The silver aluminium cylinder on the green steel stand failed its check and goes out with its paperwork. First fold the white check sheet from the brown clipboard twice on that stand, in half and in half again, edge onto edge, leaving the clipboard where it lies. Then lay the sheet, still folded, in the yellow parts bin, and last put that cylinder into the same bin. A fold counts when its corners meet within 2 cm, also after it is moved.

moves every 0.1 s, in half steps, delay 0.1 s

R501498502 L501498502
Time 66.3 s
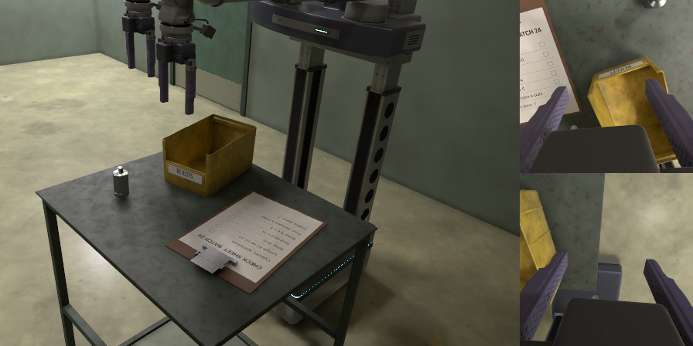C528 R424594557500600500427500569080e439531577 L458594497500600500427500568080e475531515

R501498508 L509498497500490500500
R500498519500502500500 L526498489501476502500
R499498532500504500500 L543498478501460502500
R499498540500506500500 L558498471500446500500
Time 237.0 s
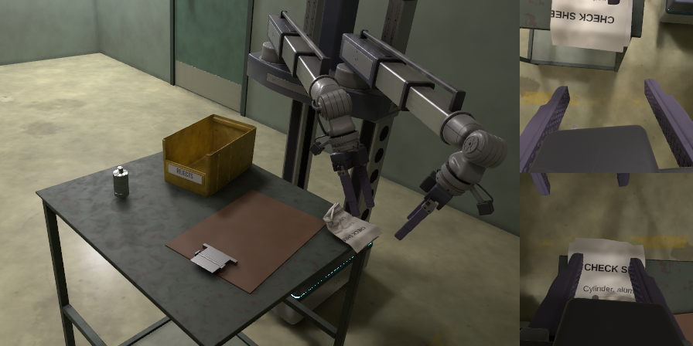C528 R568638474536587467427505432048e542583519 L589641463466592522555500584078e607583474

R477508531535556486494
R475508532536560487500
R476506534537560489500
R476506534535560490497
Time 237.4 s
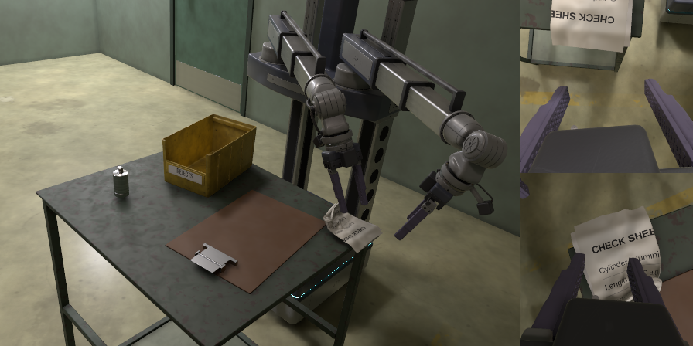C528 R564640479534590475409525466042e540583520 L589641463466592522555500584078e607583474

R476506534535562492494
R478506533534564494500
R480504528528558496500
R483502523523546498500
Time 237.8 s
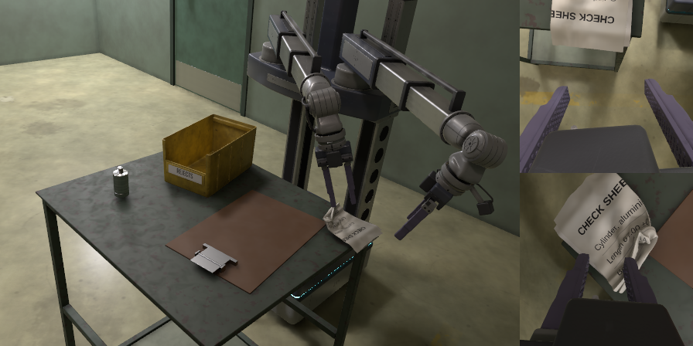C528 R559642486531594483407533515036e537583522 L589641463466592522555500584078e607583474

R487500517515530499500
R494498508508514499500
R499496503502504499500
hold
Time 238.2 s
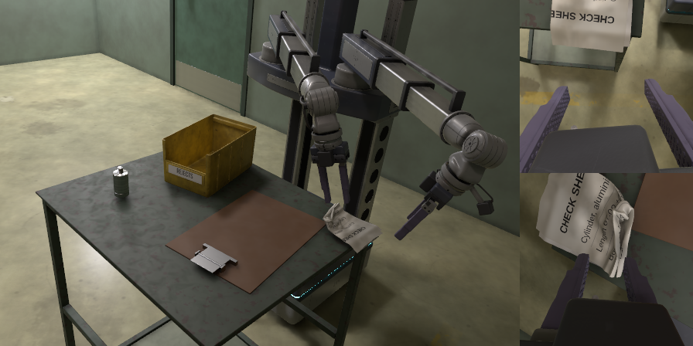C528 R556643490528595487414531541036e537583523 L589641463466592522555500584078e607583474

hold
R494496502
R491496503
R491496505499500503500
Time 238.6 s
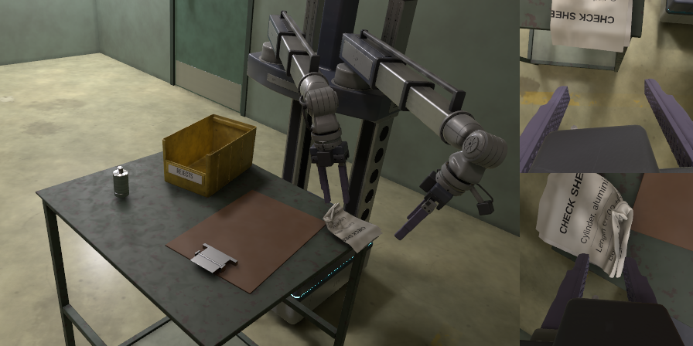C528 R556643489528595487414531541036e536583523 L589641463466592522555500584078e607583474

R491496505
R495496504
R497496503500500500500
hold
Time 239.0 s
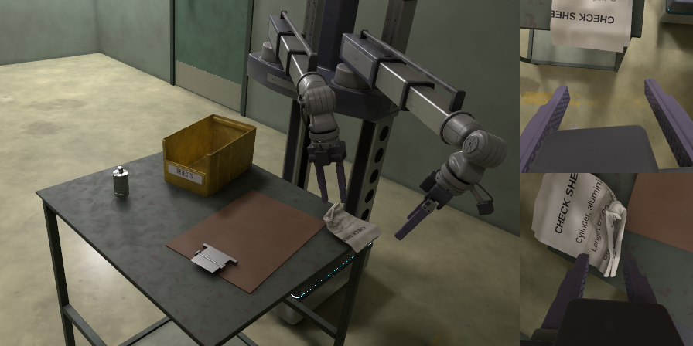C528 R555643490528595487414531541036e535583524 L589641463466592522555500584078e607583474

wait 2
R498500501 L498500501
R498514501e501518497 L498514501e500518500
R498532501e501534497 L498530501e502534499
R500542500e501544497 L499540503e502544499
R501538502e502542499 L501538502e502542499
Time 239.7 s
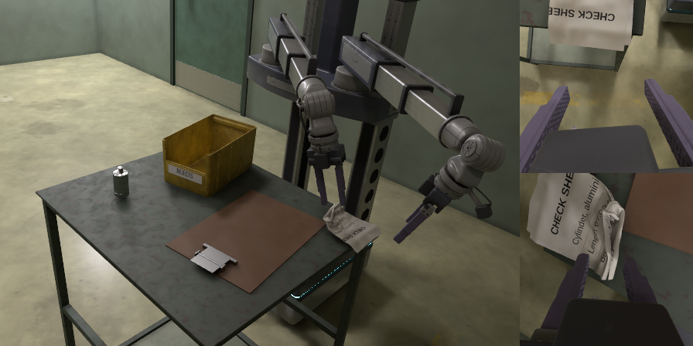C528 R555647490528595487414531541036e535587524 L589644463466592522555500584078e607587474

R499524503e500528500 L501524502e502528499
hold
hold
hold
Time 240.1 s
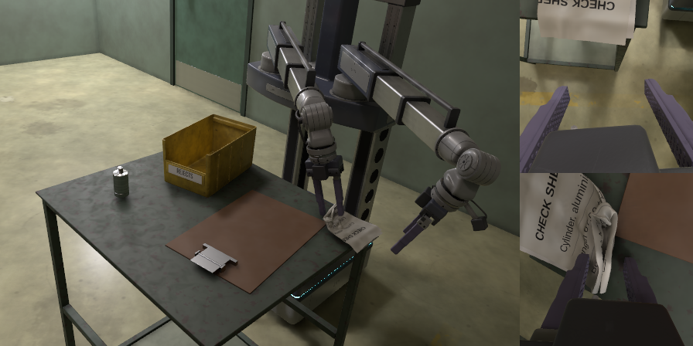C528 R555653490528595487414531541036e535593524 L589650463466592522555500584078e607593474

hold
hold
R500498500500500500465
hold
hold
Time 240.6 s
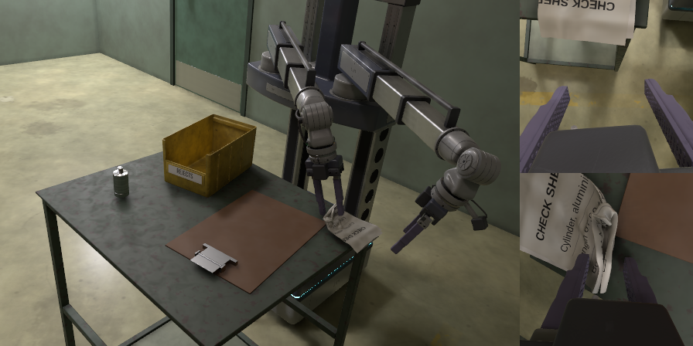C528 R555652490528595487414531541036e535593524 L589650463466592522555500584078e607593474

R499496503
hold
hold
hold
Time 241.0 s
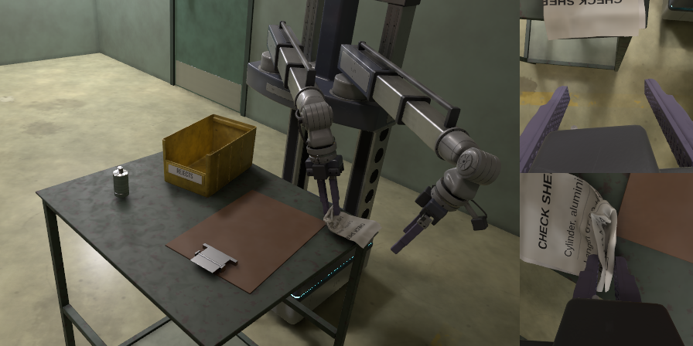C528 R555652490528595487414531541011e535593524 L589650463466592522555500584078e607593474

hold
hold
hold
hold
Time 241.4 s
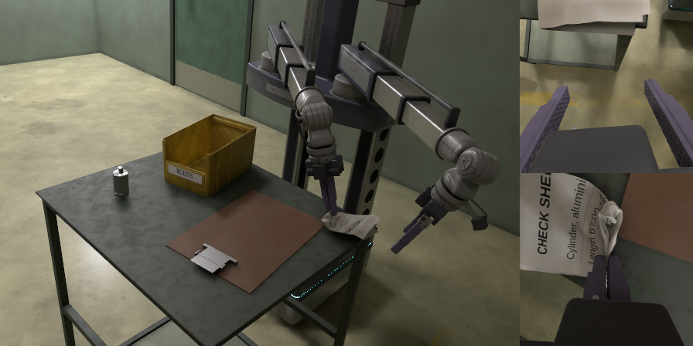C528 R555652490528595487414531541002e535593524 L589650463466592522555500584078e607593474

hold
L498494501
R501488502e502490499 L498486501e502490499
R501474502e502478499 L499474503e500478500
R499460503e500464500 L499460503e500464500
R498450501e498458501 L499450503e504458499
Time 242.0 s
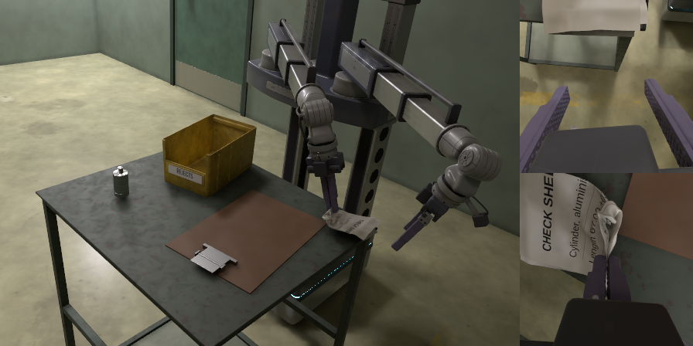C528 R555649490528595487414531541002e535590524 L589647463466592522555500584078e607590474

R498440501e496454501 L498440501e507454495
R500436500e492454503 L500436500e510454492
R499440503e496454501 L500440500e507454495
R499440503e498454501 L501440502e504454499
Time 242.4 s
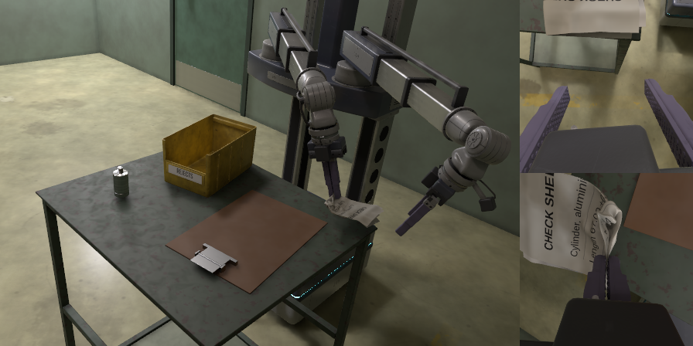C528 R555639490529595486414532540002e535581524 L589637463465591523555500584078e608581474

R499440503e500454500 L499442503e502454499
R501440502e500454500 L499440503e504454499
R500440500e500454500 L498440501e502454499
R500440500e500454500 L498440501e504454499
